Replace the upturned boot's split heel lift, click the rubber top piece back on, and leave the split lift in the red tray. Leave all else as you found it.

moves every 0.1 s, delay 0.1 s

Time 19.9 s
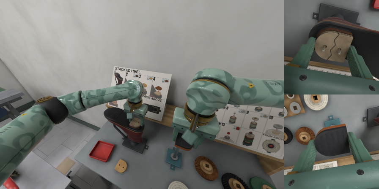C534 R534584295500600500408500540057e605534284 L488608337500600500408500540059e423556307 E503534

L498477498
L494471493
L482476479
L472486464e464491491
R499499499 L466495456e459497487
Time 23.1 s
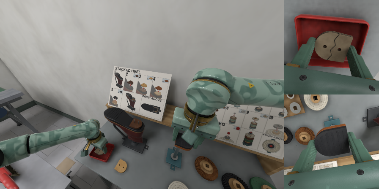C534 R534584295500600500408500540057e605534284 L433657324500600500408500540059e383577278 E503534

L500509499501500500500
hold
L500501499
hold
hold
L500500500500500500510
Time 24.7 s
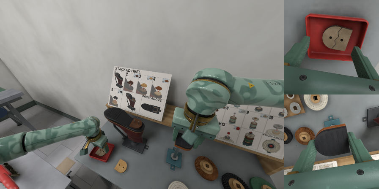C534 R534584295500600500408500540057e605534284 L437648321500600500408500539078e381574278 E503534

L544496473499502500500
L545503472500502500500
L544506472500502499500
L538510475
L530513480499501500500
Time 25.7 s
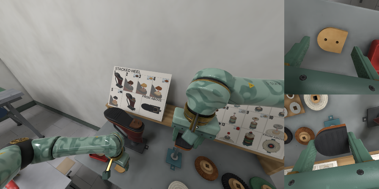C534 R534584295500600500408500540057e605533284 L466652303500600500410500543078e397584287 E503534

hold
L500504501500501500493
L501510501
L501517502500501500500
L501520503500501500500
L501518502500501500500
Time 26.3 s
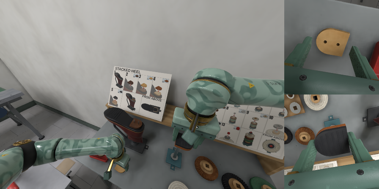C534 R534584295500600500408500540057e605533284 L467658303500600500410500544071e398586286 E503534

L501511501
L500505499
hold
hold
hold
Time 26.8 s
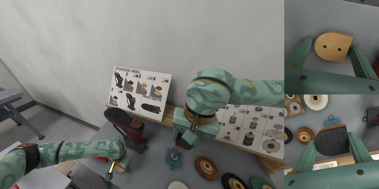C534 R534584295500600500408500540057e605533284 L467662304500600500411500545071e400589285 E503534

L500500500500500500473
hold
hold
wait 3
L500494500
L500486500
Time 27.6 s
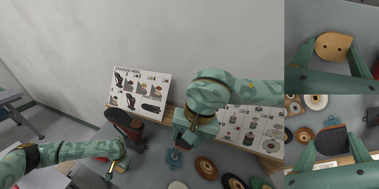C534 R534584295500600500408500540057e605534284 L467662304500600500411500545059e400589285 E503534

L500474500
L500464499
L502453500
L503447501499499500500
L505444501
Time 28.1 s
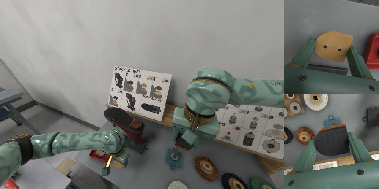C534 R534584295500600500408500540057e605534284 L468644304500600501411500545059e398581288 E503534

L505443501499499501500
L506443502
L507444503499499500500
L509445507499499500500
L511448513500498501500
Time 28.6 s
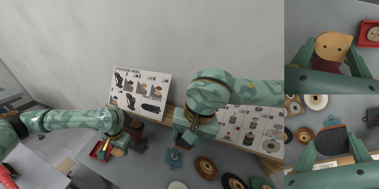C534 R534584295500600500408500540057e605533284 L471615305501600500410500543059e398563297 E503534

L517456524
L522467534500499500500e527480514
L525482543500498499500e531493513
L525494548e534502512
L523503545501499500500
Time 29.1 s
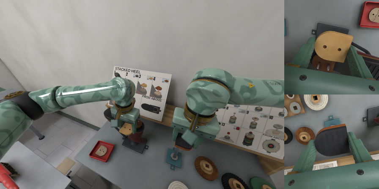C534 R534584295500600500408500540057e605533284 L481598322500600499409500540059e409549304 E503534

L519507538
L513507526
L508505516
L504503507
L501501502501499500500
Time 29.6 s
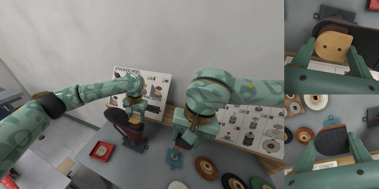C534 R534584295500600500408500540057e605533284 L488600336500600499408500540059e423551308 E503534

hold
hold
L500503500
L500506500
L500508500
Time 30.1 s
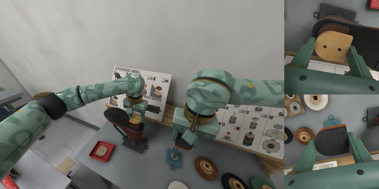C534 R534584295500600500408500540057e605534284 L489602337500600500408500539059e423552308 E503534

L500509500
L500511499
L500512499
L500510499
L500507500
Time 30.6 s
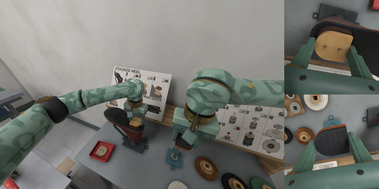C534 R534584295500600500408500540057e605534284 L489607337499600500408500539059e423555307 E503534

hold
hold
hold
L499500499500501500511
hold
hold
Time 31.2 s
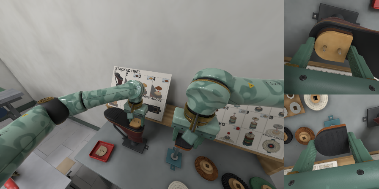C534 R534584295500600500408500540057e605534284 L489609337500600500408500540070e423557307 E503534

L500499500
R498500501 L500496500
R495501504 L500490500
R489504510 L498481499
R481507517 L495470499
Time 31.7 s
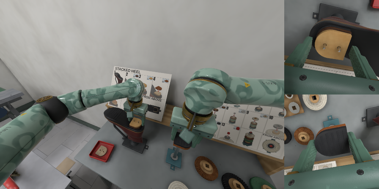C534 R533585297500600500408500540057e604534285 L488606337500600500408500540070e423555307 E503534

R473509524 L482466500e485482498
R467511529 L463473502
R463512532 L449482502
R462513534e460510519 L443486502
R462513534 L443487502
